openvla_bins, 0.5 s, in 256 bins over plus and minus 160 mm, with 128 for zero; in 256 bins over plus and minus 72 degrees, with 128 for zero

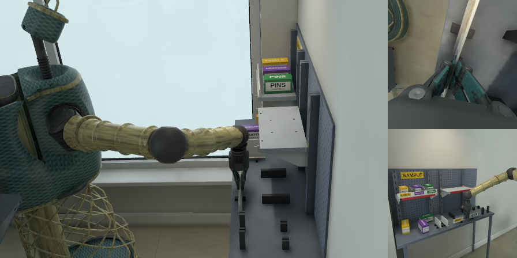R 196 227 1850, 10 87 48, 99 -4 -14, 3. Base. Camera 1898, -9 -87 -48

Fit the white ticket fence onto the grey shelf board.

127 74 98 128 128 128 1 128 128 128
